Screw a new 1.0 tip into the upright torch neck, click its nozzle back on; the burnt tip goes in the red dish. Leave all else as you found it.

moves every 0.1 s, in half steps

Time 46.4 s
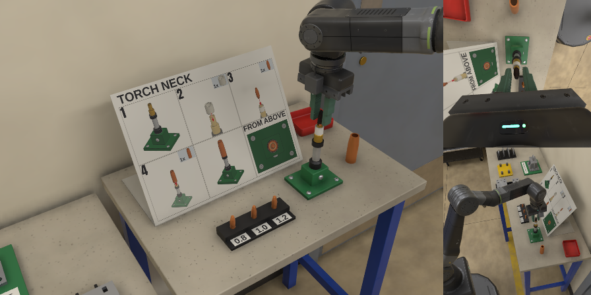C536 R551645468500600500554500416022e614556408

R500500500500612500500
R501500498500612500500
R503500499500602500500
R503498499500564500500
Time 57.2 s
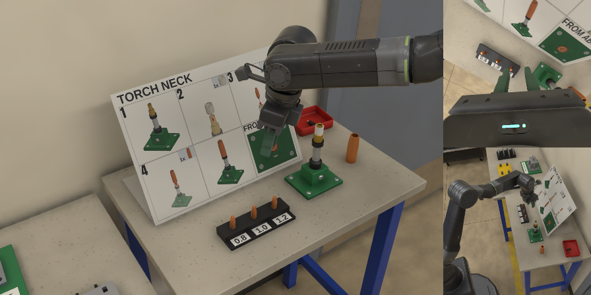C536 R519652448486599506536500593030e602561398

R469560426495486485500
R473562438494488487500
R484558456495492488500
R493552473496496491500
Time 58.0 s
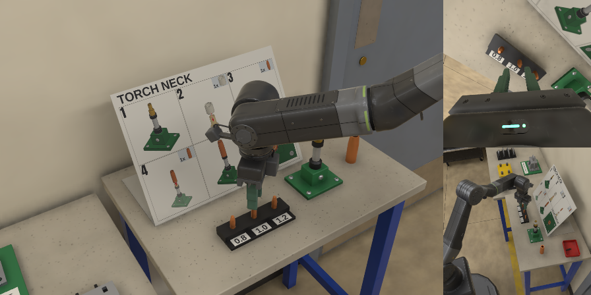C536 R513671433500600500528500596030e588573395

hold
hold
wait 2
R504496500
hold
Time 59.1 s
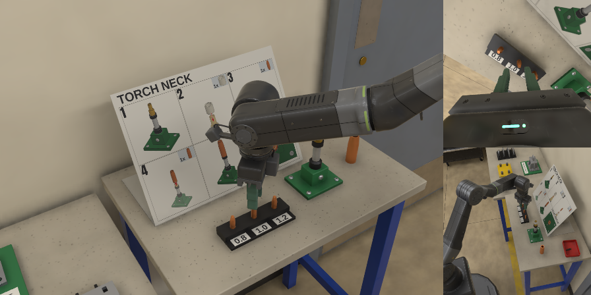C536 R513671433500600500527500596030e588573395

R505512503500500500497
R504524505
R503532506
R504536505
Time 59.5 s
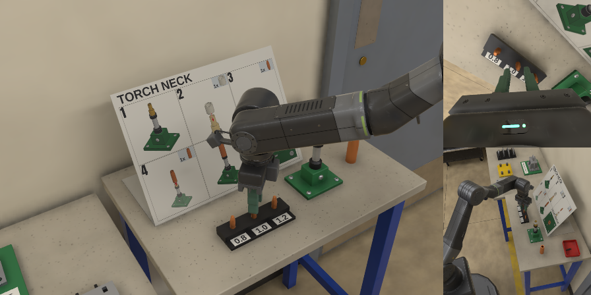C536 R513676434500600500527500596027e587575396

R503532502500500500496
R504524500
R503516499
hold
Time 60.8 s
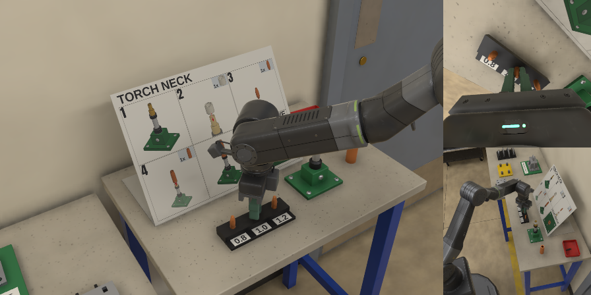C536 R513682435500600499527501596010e585578397

R505470503500498500500
R507456504500494500500
R513440510500488500500
R518426513500482500500
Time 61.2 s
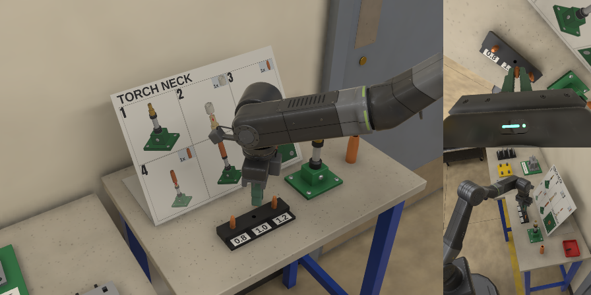C536 R515672436500600499521501598010e588574397

R524414518500474500500
R528408523500468500500
R534410529500466500500
R539416532502464501500
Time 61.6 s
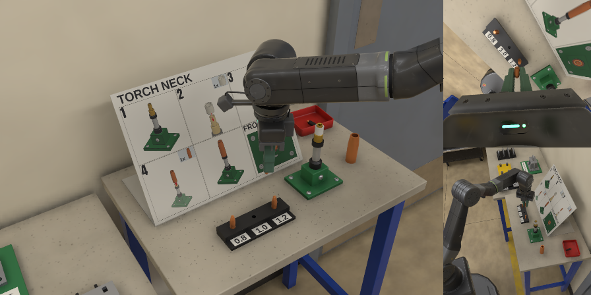C536 R521653441500600500497500600010e597566397

R544426537502464501500
R549436542501464498500
R557448549499464497500
R563458555500466500500
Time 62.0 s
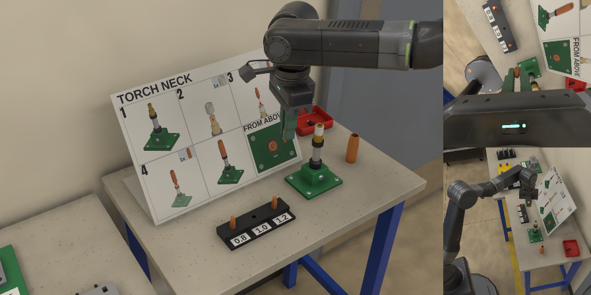C536 R532640451500600500470500596010e605559400

R567470560500466500500
R567480560500464500500
R563494555500464500500
R557504549500468500500
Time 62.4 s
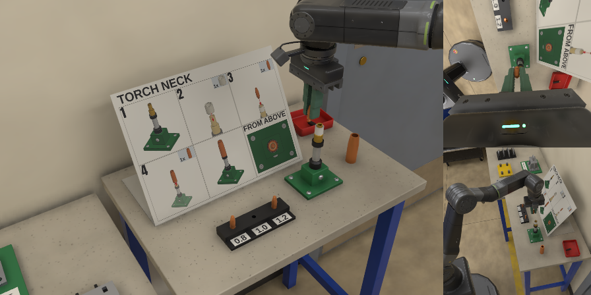C536 R545637464500600499447500585010e613556404

R545512538500472500500
R530514524502478501500
R516510512503486499500
R507508504501492498500
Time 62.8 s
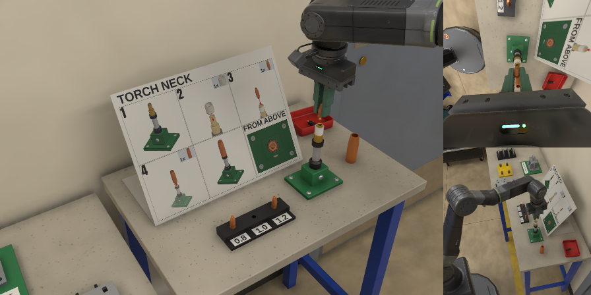C536 R551640468500600500435500576010e615555407

R503504499500496500500
R501500498
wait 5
R501498498
hold
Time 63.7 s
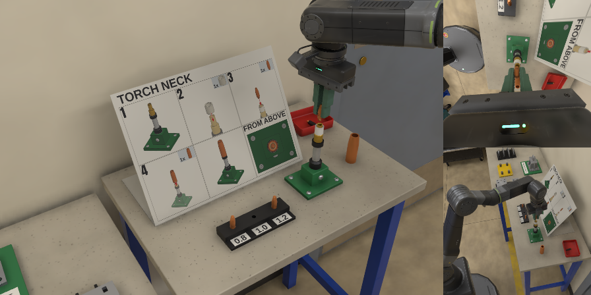C536 R551640468500600500434500575010e615555407

hold
hold
R501502498
R501508498
R503512499
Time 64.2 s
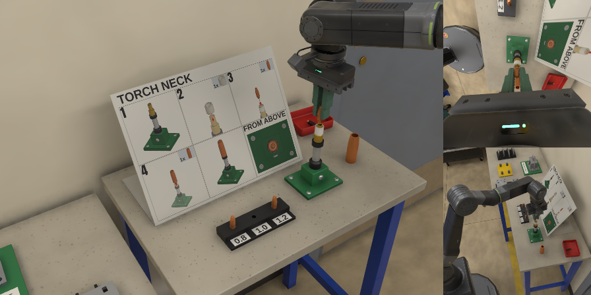C536 R551642468500600500434500575010e615555407

R503512499
R503512499
R501510498
R501506498
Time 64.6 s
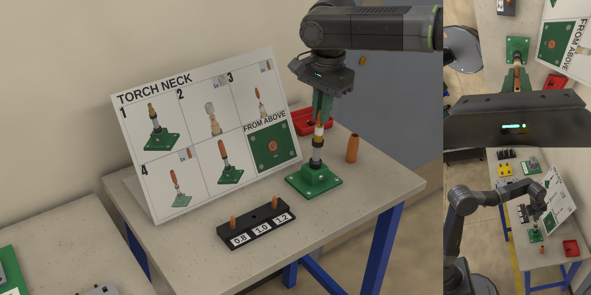C536 R551644468500600500434500575010e614556407

R501508498
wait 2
R501506498
R503502499
R503498499
R504496500
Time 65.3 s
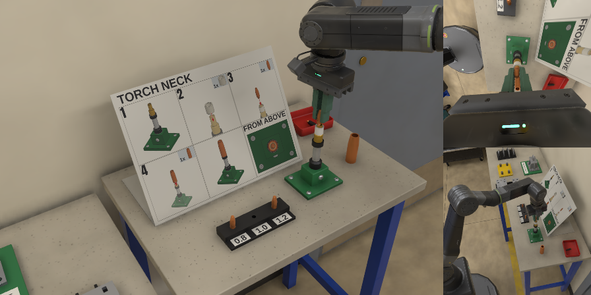C536 R551644468500600500434500575010e614556408

R506496501
R506498501
R504502500
R503506499
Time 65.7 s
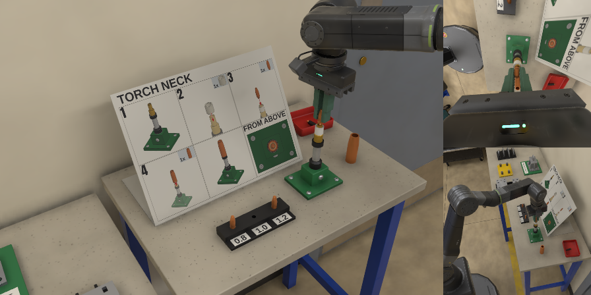C536 R551644469500600500434500575010e615556408

R503506499
hold
hold
R504502498500542500500
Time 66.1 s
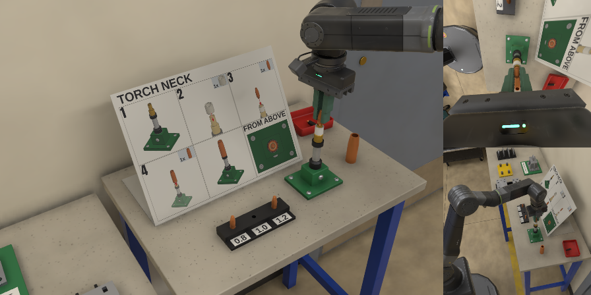C536 R551644469500600500437500578010e615556408

R505502496500584500500
R503502495500600500500
R503502495498602499500
R503502495498604499500
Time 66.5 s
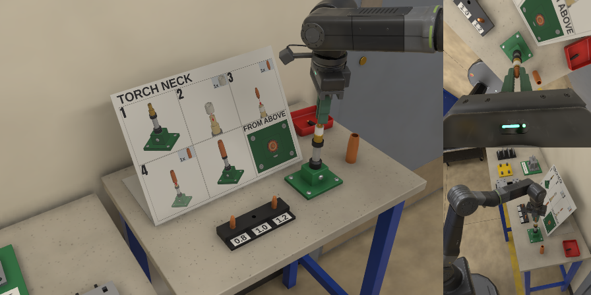C536 R551644468500600500506500600010e615556407

R503502495500604500500
R503502495500604500500
R501502494498604499500
R501502494498602499500
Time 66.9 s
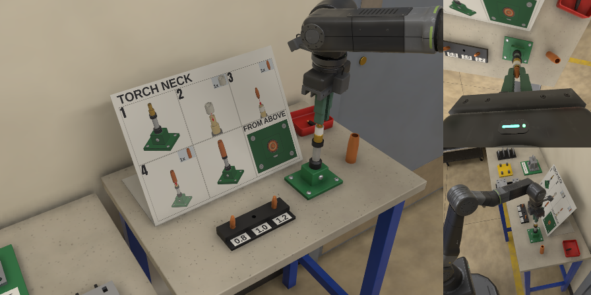C536 R551644468500600501573500568010e615555407

R500502496497602501500
R500502496499604502500
R500502496498604499500
R500500496498602499500
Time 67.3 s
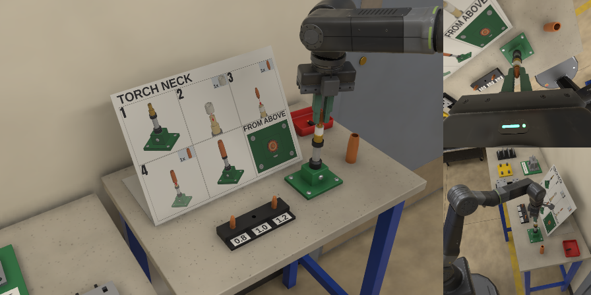C536 R551644468500600500600500498010e615556407

R499500497499602502500
R499500497499604502500
R501500498498604499500
R501500498498604499500
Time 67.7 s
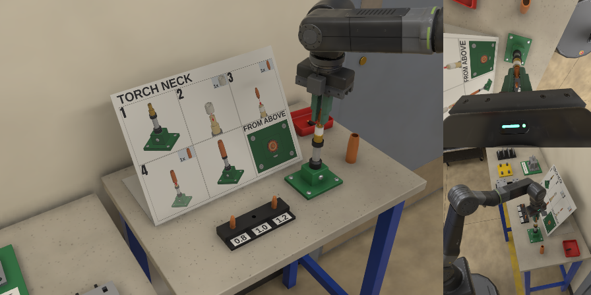C536 R550645468500600500571500430010e614556407

R501500498499604502500
R501500498499602502500
R500500500500602500500
R502500501500604500500
